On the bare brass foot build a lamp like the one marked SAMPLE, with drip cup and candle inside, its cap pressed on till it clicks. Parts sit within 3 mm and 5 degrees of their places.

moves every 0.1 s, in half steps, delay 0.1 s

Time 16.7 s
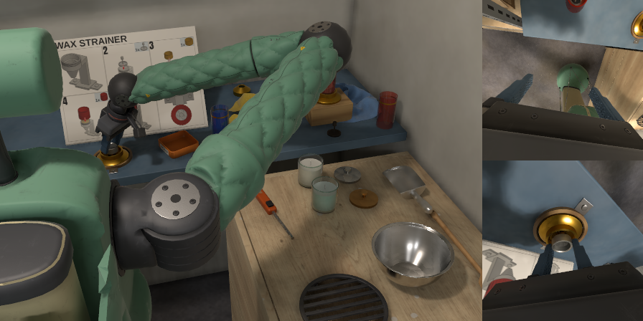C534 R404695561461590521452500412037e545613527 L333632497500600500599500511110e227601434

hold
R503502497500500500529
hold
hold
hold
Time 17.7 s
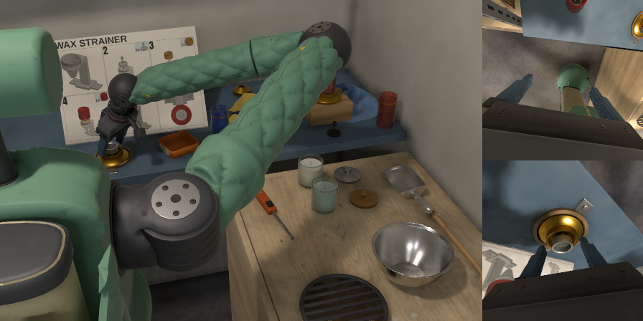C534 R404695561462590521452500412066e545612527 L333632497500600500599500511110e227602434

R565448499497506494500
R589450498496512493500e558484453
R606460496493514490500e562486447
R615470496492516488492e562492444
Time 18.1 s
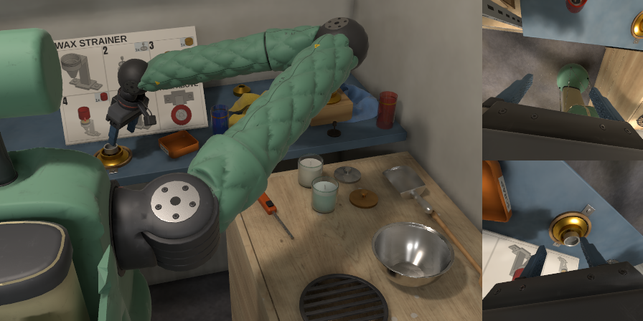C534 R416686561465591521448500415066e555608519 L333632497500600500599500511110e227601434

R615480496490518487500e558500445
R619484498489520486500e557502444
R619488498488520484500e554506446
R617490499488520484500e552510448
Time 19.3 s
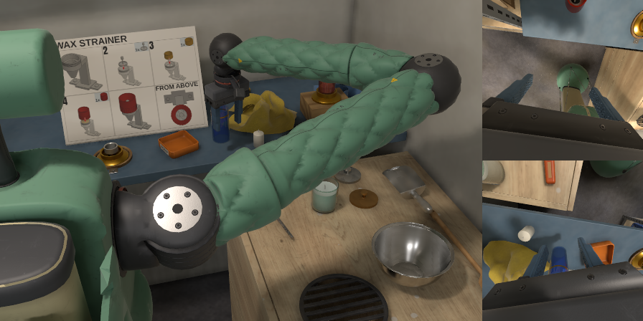C534 R489681562496600504418499443058e590614481 L333632497500600500599500511110e227602434

R580510535495508494500
R553508535
R527506529
R509500519
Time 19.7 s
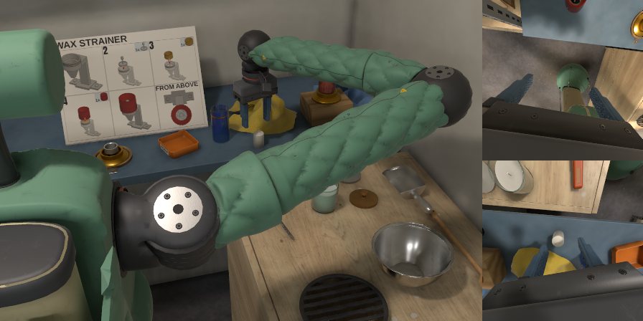C534 R507683569499600500415499448058e593618476 L334631497500600500599500511110e227602434

hold
hold
R500496497
hold
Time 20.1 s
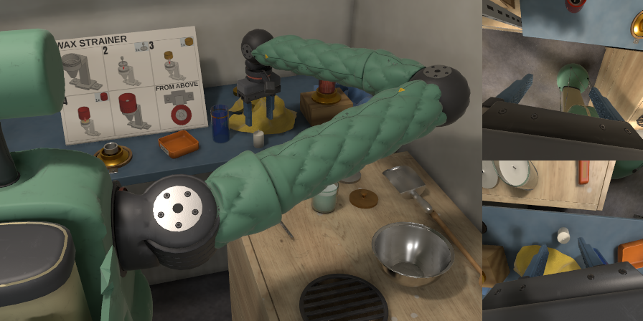C534 R508684572500600500415500448058e592618477 L334632497500600500599500511110e227602434

hold
R499498499
R496498498
R494496497
R496496498
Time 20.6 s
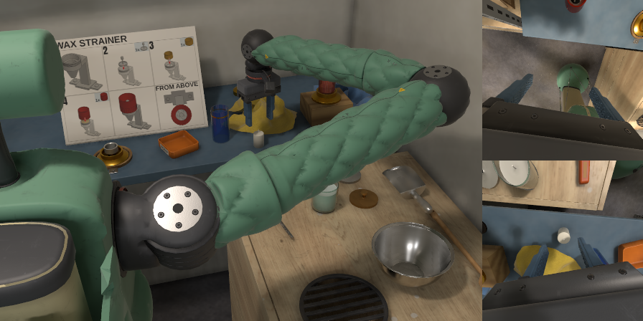C534 R508684572500600500415500448058e592618477 L334632497500600500599500511110e227602434

hold
hold
R497510497
R497524497
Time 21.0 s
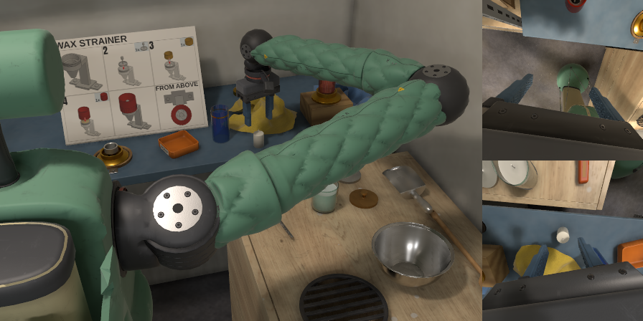C534 R508684572500600500415500448058e592618478 L334632497500600500599500511110e227602434

R497540497
R497550497e490508521
R500546497e491504517
R500538497
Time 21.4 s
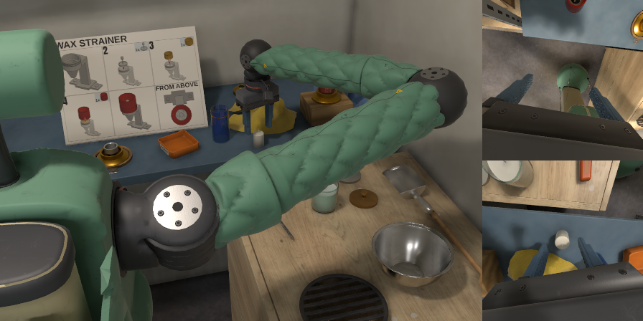C534 R507692572500600500415500448058e592620479 L333632497500600500599500511110e227602434

R500524497
R497512497
hold
hold
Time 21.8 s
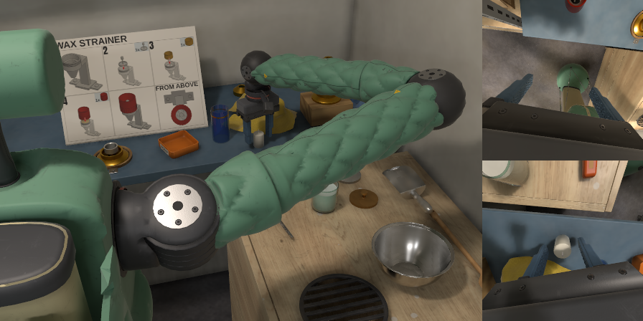C534 R507699572500600500415500448058e591621479 L334631497500600500599500511110e227602434

R500496497501500499460
R500498497499500499460
R499498499500500500460
R499498499500500500460
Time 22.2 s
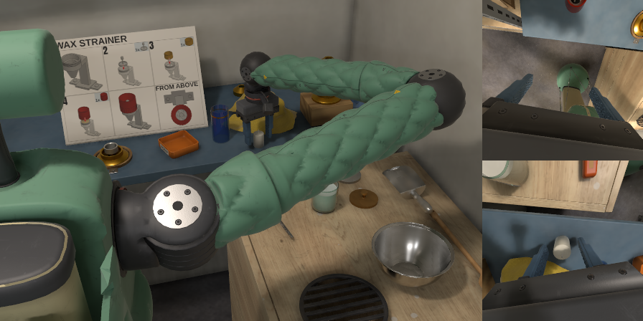C534 R507699572500600500415500448057e591621480 L334632497500600500599500511110e227602434

R500496497500500500465
hold
R500494497
R496478493
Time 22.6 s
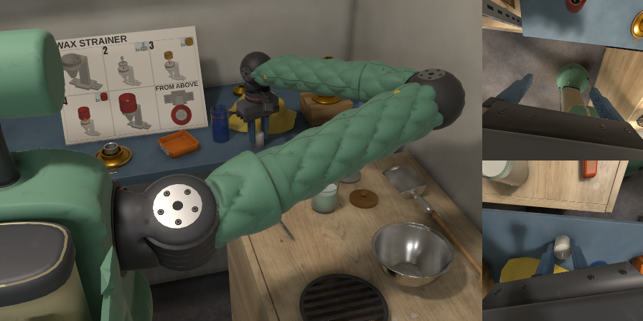C534 R507699572500600500415500448028e591621480 L334632497500600500599500511110e227602434

R490460487
R470438474500496500500
R447428462500490500500e487468512
R423430460500486500500
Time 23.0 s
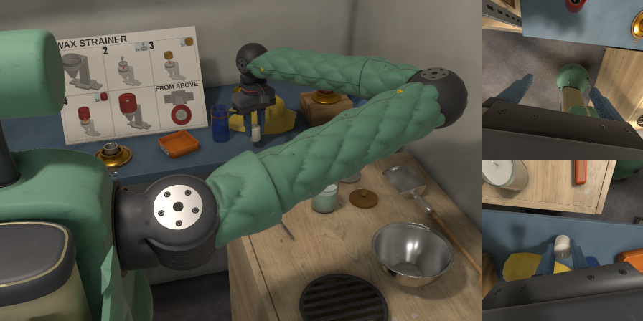C534 R503690568500600500416500446028e592620479 L334631497500600500599500511110e227602434

R406442465500486500500
R393456472499482499500
R389468479499482499500e444458572
R386478484500480500500e433454577
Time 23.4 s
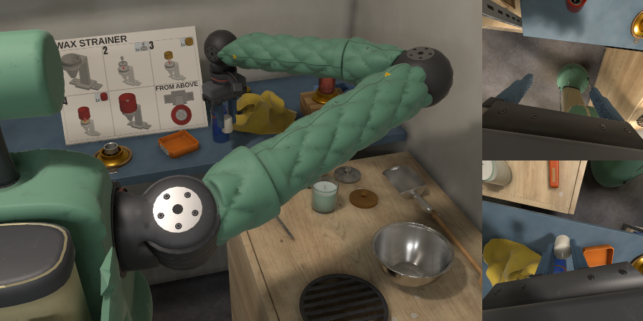C534 R483679561501600500423501437028e586612486 L333632497500600500599500511110e227602434

R384484485500480503500e431462576
R384490488500480503500e421468580
R383494493501480501500e416472583
R383500495500478500500e409476584
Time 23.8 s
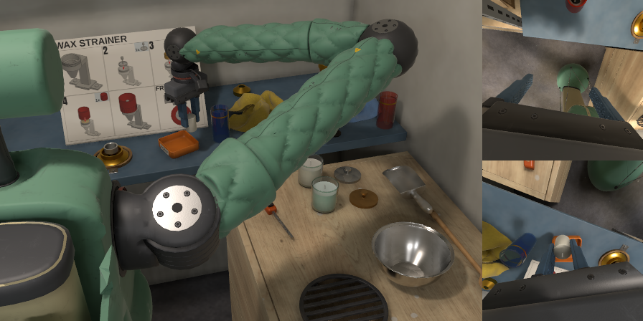C534 R459677559500600500433500426028e572603501 L333632497500600500599500511110e227602434

R384504497500480500500e407482579
R384506500501482501500e402486577
R387508500501482501500e399492574
R390514500500484503500e399498568
